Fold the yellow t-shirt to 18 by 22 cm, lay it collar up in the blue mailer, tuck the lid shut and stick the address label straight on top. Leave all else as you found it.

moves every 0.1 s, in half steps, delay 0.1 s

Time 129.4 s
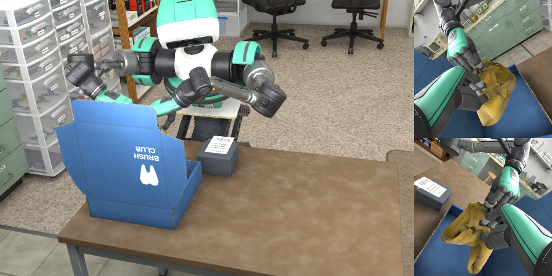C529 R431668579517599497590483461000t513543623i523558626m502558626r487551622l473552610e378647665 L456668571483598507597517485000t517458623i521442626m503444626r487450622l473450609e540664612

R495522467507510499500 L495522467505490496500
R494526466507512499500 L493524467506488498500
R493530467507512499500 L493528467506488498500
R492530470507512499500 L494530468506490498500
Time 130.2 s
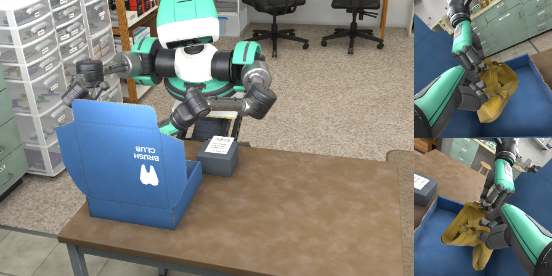C529 R429680567519598504584486448000t513543623i523557626m502558626r487551622l473552610e387652656 L454681560486598513599514500000t516457623i521443626m503444626r487450623l473450609e532664612

R500536500 L500536500e513516500
R501538502 L501538502
R501534502e491510505 L501534502
R500530503e491506505 L501530502
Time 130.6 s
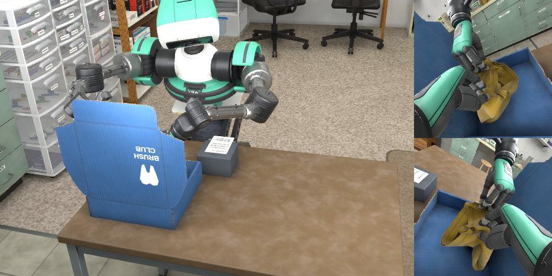C529 R429689566519598505584487447000t513543623i523557626m502558626r487551622l473552610e386655656 L454689559486598513599514500000t516457623i521443626m503444626r487450623l473450609e534668612

R501524510500498500500 L502524509500502500500
R503522516500496500500 L506520516500504500500
R507516523498494501500 L508518522500508500500
R508514528498492501500 L509516526502508499500
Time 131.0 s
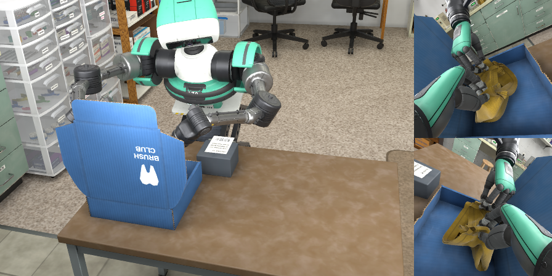C529 R430694569518598505585487449000t513543623i523557626m502558626r487551622l473552610e384657657 L455694561486598514599514498000t517457623i521443626m503444626r487450623l473450609e536672612

R508512528500490500500 L508512528502508499500
R507510526503492500500 L507508526500508500500t503467482i498523490m502513494
R504504517 L504504517500506500500t502474487i499519492m501510495
R501500507500498500500 Lt501482492i498515494m501508496
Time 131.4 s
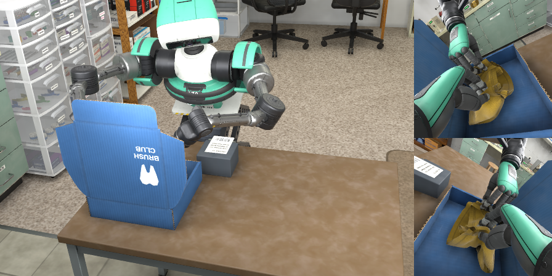C529 R431697574518598506588487454000t513543623i523557626m502558626r487551622l473552610e380659660 L456697567487598515599514492000t517458623i523442627m504444627r487451622l473450609e540675613

R501498502 Lt499484493i497514495m500508496
hold
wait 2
R498496501 L500496500
hold
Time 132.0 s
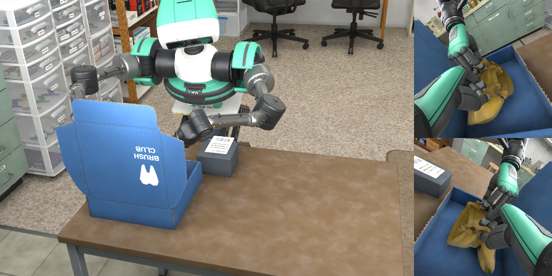C529 R431697574518598506588487455000t513543623i523557626m502558626r487551622l473552610e380659660 L456697567488598515599514491000t517459624i522443627m504444626r487451622l473450609e540676613

hold
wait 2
L500500503
R501504504500498500500 L501504504499502498500
R502510509498496501500 L504510507497504500500
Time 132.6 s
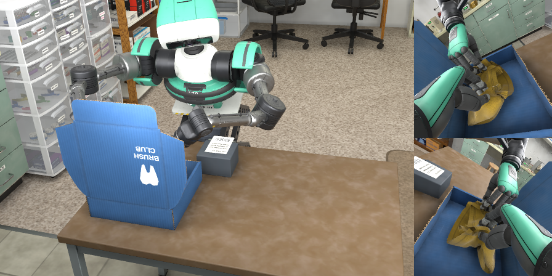C529 R431696574518598506588487455000t513543623i523557626m502558626r487551622l473552610e380659660 L456697567488598515599514491000t517459624i522443627m504444626r487451622l473450609e540675613

R504514510498494501500 L504514510497506500500
R505514512498494501500 L503516513497506500500
R506516513497492503500 L503516513497508500500
R505518515497492503500 L503518513497508500500
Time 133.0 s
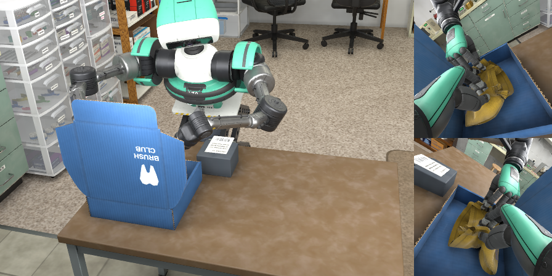C529 R432700577517598506590487459000t513543623i523557626m502558626r487551622l473552610e379660661 L457700569489598513598513487000t517459624i522443627m504444626r487451622l473450609e541677613

R505520515497492503500 L505520515497506500500
R503522513497494503500e492500507 L505522515496506498500e514506504
R505522515497494503500 L505522515496508498500e514504504
R505520515495494504500 L503520516494508500500
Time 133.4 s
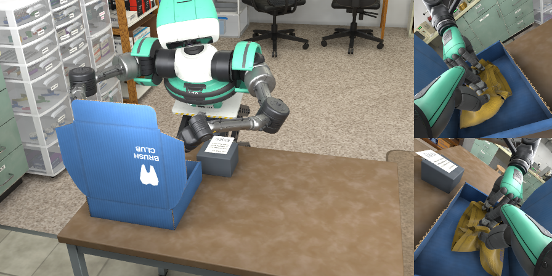C529 R433704579514599505592488464000t513543623i523558626m502558626r487550622l473552610e377661662 L458705572490599511598512481000t517459624i522443627m504444626r487451622l473450609e544679614

R505522515497494505500 L503522516494506500500
R503520513497494505500r500499500 L505522515494504500500
R505520515495494504500 L503520513496504498500
R505520515495496504500 L503520513496506498500
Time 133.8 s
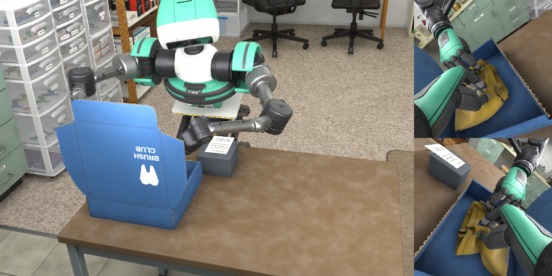C529 R433709582511599502594490468000t513543623i523558626m502558626r487550622l473552610e376662663 L458709575491599508597511477000t517459624i522443627m504444626r487452622l473450609e546681615

R503520513495496504500 L503518513493504498500
R504518510495496504500 L505518512493504498500
R504516510497496505500 L504516510494504500500
R504512510497498505500 L502514509496502498500
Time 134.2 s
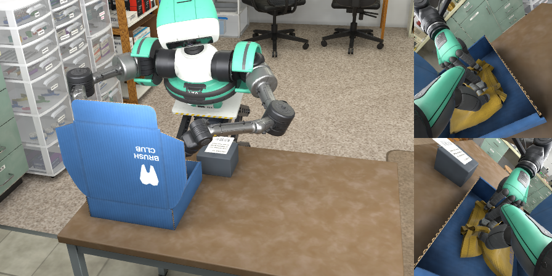C529 R434713584508600499595492471000t513543623i523558626m502558626r487550622l473552610e374664665 L459713577493600504596508473000t517459624i522443627m504444626r487452622l473450609e549683616

R502506506
hold
hold
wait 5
R501502504 L501502504
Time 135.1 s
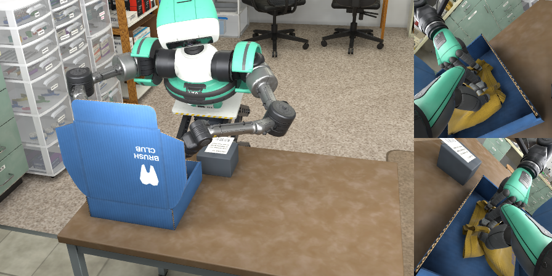C529 R434714585506600498596493472000t513543623i523558626m502558626r487550622l473552610e373664666 L459715578493600502596507473000t517459624i522443627m504444626r487452622l473450609e549684616

R502504509 L504504510
R502506514 L506506513499500498500
R503504516500500503500 L505506515
R503506516 L505506515
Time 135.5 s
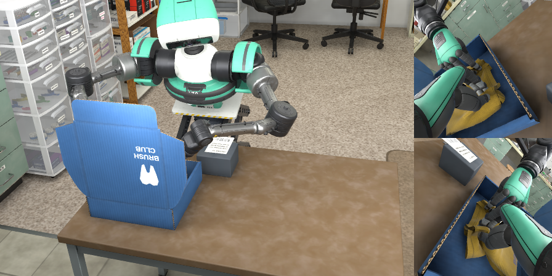C529 R435716587506600498596494472000t513543623i523558626m502558626r487550622l473552610e372664667 L460716580494600502596506472000t517459624i522443627m504444626r487452622l473450609e551685617

R505506515 L506506513
R503506513 L506506513
R502504511501498502500 L505504512
L504502507500500497500
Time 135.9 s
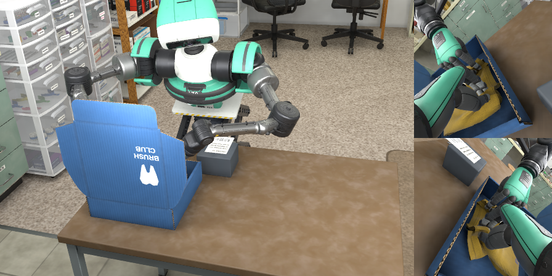C529 R435717590505600498596494472000t513543623i523558626m502558626r487550622l473552610e371664669 L461717583494600502596506472000t517459624i522443627m504444626r487452622l473450609e553686618

R501500504
L500500500
hold
hold
R494498500 L496498501
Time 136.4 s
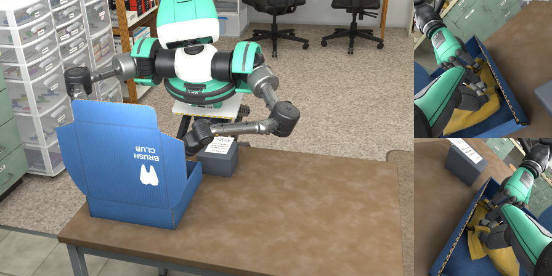C529 R435717591505600499596495473000t513543623i523558626m502558626r487550622l473552610e371664669 L461717583495600502596505472000t517459624i522443627m504444626r487452622l473450609e554686618

R489496499 L490496501
R486494499e497492505 L486494499
R489494499 L487494500
R492496499 L493496501
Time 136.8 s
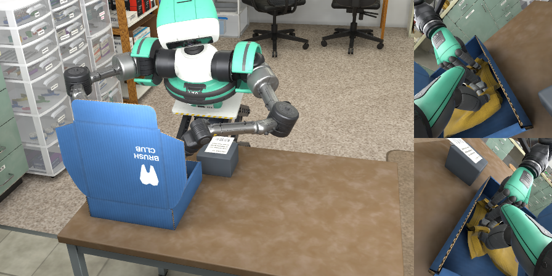C529 R434717591505600499596495473000t513543623i523558626m502558626r487550622l473552610e370664669 L460717583495600502596505473000t517459624i522443627m504444626r487452622l473450609e552685617

hold
L500498500498500501500
L500498500
Lt500483493
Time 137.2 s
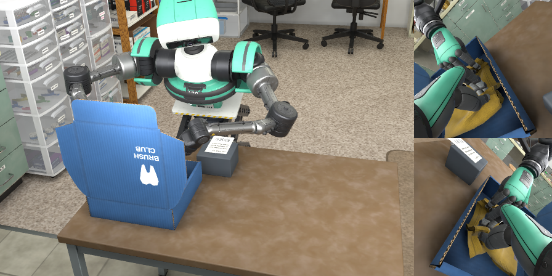C529 R433716590505600499596495473000t513543623i523558626m502558626r487550622l473552610e370663669 L459716583495600502596505472000t517459624i522443627m504444626r487452622l473450609e551685617

Rt506528485i497481491m502489494r500502500l499503500 Lt500488495i499510496m500504497r500497500l499497501
R498498501t503507496i497495496m502500497r500508500l498510500 Lt499501499i499499498m500496499r500492500l499491501
R497498503499502498500t501487501i498508499m501509499r500513500l499514500 L503498500t498514500i499489499m500489499r499482500l499483501
R497498503t501481502i497511500m501511500r500517500l500515500 L504498499501500502500t498517501i499488499m500488499r500485500l500482500
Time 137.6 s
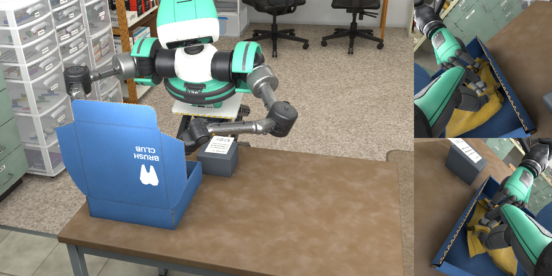C529 R432716591505600499596495473002t514543622i524559625m503560625r487555622l471558610e370663670 L459716583495600501596505472003t517460623i521442626m504441626r487447622l472444610e551685617

R497498503t501479502i498511500m501510500r501512500l501510500 L504498499t498516501i500489500m500490500r501490499l501488499
R498496501t500488501m500505500r500507500l501507500 L504498499501500502500t499507500i500496500m500496500r501493500l501494499
R497494500500498497500t500497500i499502500m500501500 L504494499500500503500t500502500
R497492500499500496500r500501500 L504492499500500503500
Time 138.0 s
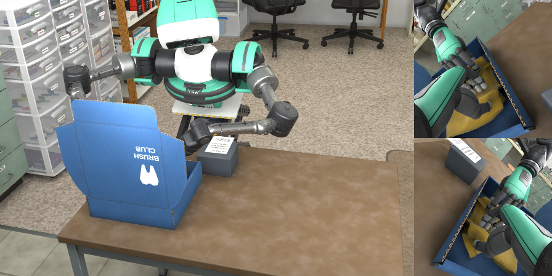C529 R432716591506600498596494472033t515522624i521570625m504570625r487569622l472571610e369663670 L459716583494600502596507472030t515476624i521430625m504430625r488432621l473429609e552685617

R497490500499500496500t500502500i500499500 L504488499501500504500
R498484501 L503484497
R499478498499500496500 L505480496501500504500
R497474497 L505476496501500504500
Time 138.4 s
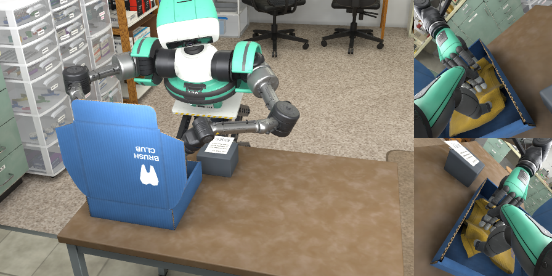C529 R431713591508600498596491472031t515524624i521570625m504570626r488570622l473572610e369664671 L460713582491600502596509472030t515476624i521431625m504430625r488430622l473428609e553685617

R496472495499502496500 L506470495501498504500
R498466494499506496500 L505464490501494504500
R496460490499508496500 L505460488501492504500e506480498
R496456490497510497500 L505456485503490503500
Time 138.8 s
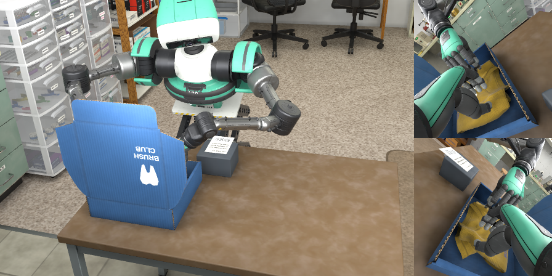C529 R431707589512599496595488470031t515524624i521570625m504570626r488570622l473572610e368663672 L461707580488599503596513475030t515476624i521431625m504430625r488430622l473428609e554684617

R498466491499508498500 L504466489501492502500
L502486496
hold
hold
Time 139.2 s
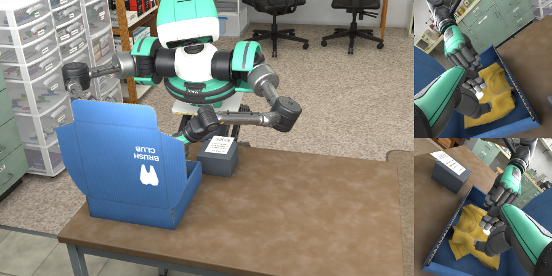C529 R431701588513599495593487466031t515524624i521570625m504570626r488570622l473572610e368660672 L462702579486599503597514479030t515476624i521431625m504430625r488430622l473428609e554681617

R499498496500506500500t500501500m500498500r500498500l500499500 L499498496500494500500t500499500m500501500r500501500l500501500
R495498488500514500500t500505500i500494500m500494500r500495500l500495500 L497498487500486500500t500495500i500504500m500505500r500505500l500505500
R496500483501518502500i500491500r500495500e500488500 L496500483499482498500
R496502480501520502500t500505500i500496500m500494500r500494500l500495500e502486499 L494500481499480498500t500496500i500505500m500505500r500505500l500505500
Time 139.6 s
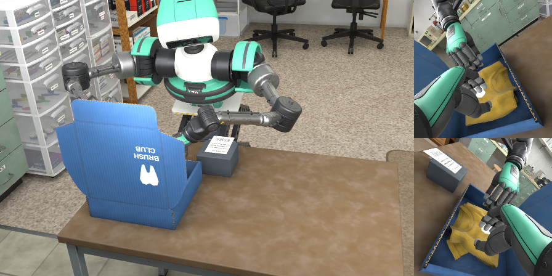C529 R430701586512599495591487460025t515527624i521567625m504566626r488567622l472569610e368660672 L461701577486599502598514486025t515473624i521433625m504433625r488433622l472431609e554681617

R494500478501522502500t500504500i500495500m500495500r500495500l500495499e502488499 L492500478499478498500t500496500i500505500m500505500r500505500l500505500
R493498477500524503500t500504500e501488502 L492498475499476498500i500505500
R492502475500526503500t500502500i500499500e503488497 L491502474500474497500t500497500m500503500r500503500
R491502474501526502500t501510497i500495498m500497498l500499500 L491502471500474500500t500497500m500501500
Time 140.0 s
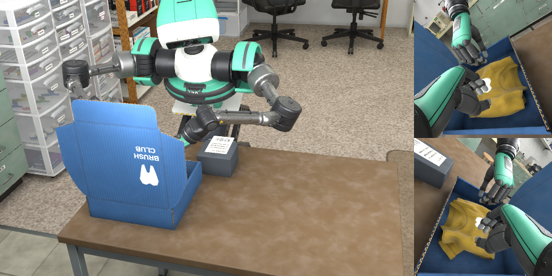C529 R429702581510599494583488445014t515532624i521560625m504560626r488561622l472563609e369658672 L460702572488599500599512502015t515469624i521439625m504439625r488438622l472437609e554680616

R489504472501526502500t500502500i500499500m500500499 L492504470500474500500t501490497i500505498m500503499
R489504472501528502500t499500500i500500501m500501500 L492504470499472498500t500499500i500501500m500501500
R488508471501528502500i500502501 L491506468500470497500i500499500m500500501
R487512469501530502500 L488512465500470497500
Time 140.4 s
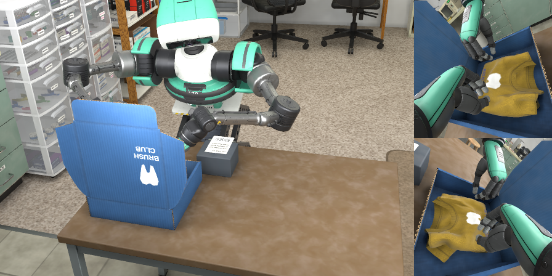C529 R426703575508599493571490430010t515535624i521560626m504560625r488561622l472563609e370655671 L458703565489599498597511521007t516464623i521442625m504441625r488439622l472437609e553679616

R485524468501530502500 L489524462500472497500m500499500
R487536469501528502500 L490536464499474498500
R490544477501520502500e512498487 L493542474499480498500e492504499
R495544488500510503500 L497544487499488498500
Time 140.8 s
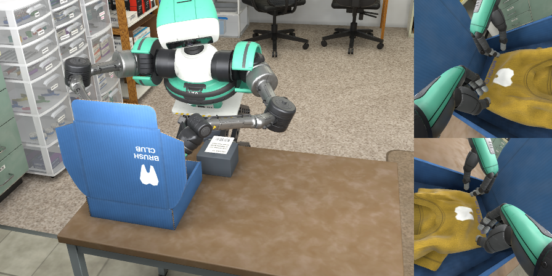C529 R423709568506600493555491417012t515534624i521560625m504560625r488561622l472563609e372655668 L456709557491600497591509540012t515467624i521440625m504440625r488439622l472437609e549679615

R499544496498504501500 L499544496
R500546500 L500546500
R500530500 L500530500
L500510500
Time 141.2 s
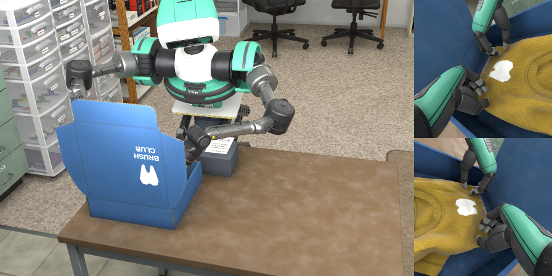C529 R423718567505600493553491415012t515534624i521560625m504560625r488561622l472563609e373657666 L456718556492600496590509543012t515467624i521440625m504440625r488439622l472437609e549682616

hold
Rt500499501
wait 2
R500500500 L500500500
R500502500
Rt501499500
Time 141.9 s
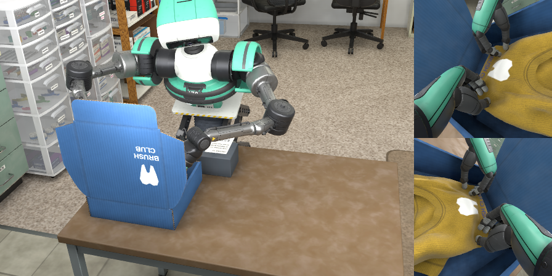C529 R423718567505600493553491416012t515533625i521560625m504560625r488561622l472563609e373657666 L456719556492600496590509543012t515467624i521440625m504440625r488439622l472437609e549683616

hold
Ri501501500
L500500500
R500500497 L499500498
R499500493 L496500495
R500500487 L493500492t499501501
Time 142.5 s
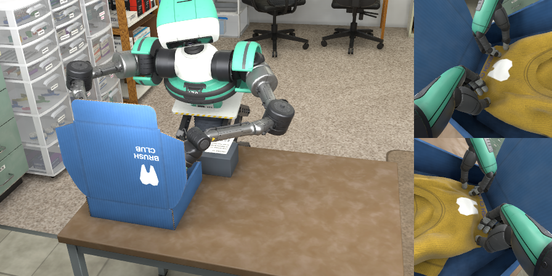C529 R423718567505600493553491416012t516533625i522560625m504560625r488561622l472563609e374658666 L456719556492600496590509543012t515467624i521440625m504440625r488439622l472437609e549683616

R501500483 L491500489
R503500482i499500500 L490500488
R501500480t499500499 L490498488
R501500480 L491498489t500499500
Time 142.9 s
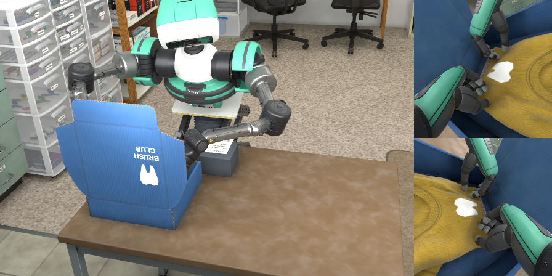C529 R423719563505600493553491416013t516533625i521560625m504560625r488561622l472563609e376659664 L454719554492600496590509543013t514468625i521440625m504440625r488439622l472437609e546683615

R501500480 L491498489
R501500483r500499500l500498500 L491500489t501499499
R500500484t500505499i500498499m500499499r500495500l500495500 L491500489
R501500489t501510498i500496499m500498499
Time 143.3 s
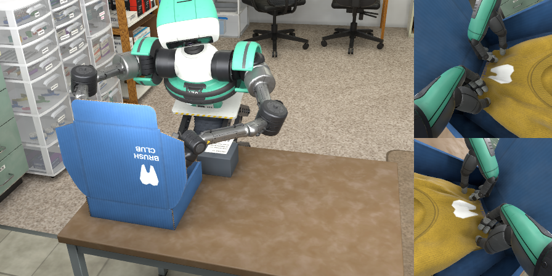C529 R423719559505600493553491416013t515533624i521560625m504560625r488560622l472562609e379660661 L452719551492600496590509543012t515467625i521440625m504440625r488439622l472437609e543682614

Rt501513496i500494498m500497499 L497498497
hold
Rt500504499r500499500l500499500
Rt500498501i500500501
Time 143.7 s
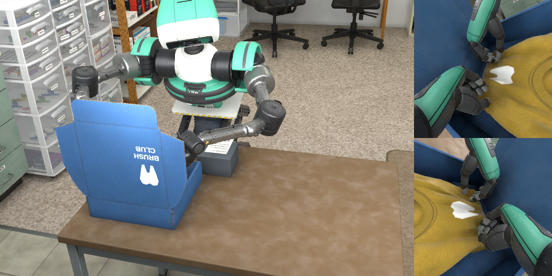C529 R423719558505600493553491416000t516544621i521555623m504558624r488556622l472558609e380661660 L451719550492600496590509543012t515467624i521440625m504440625r488439622l472437609e541682614

R500498500t500497502i500501501r500499500
Rt500496502m500500501r500499500l500499500
Rt500496502r500498500l500498500
hold
Rr500498500
Rl500499500
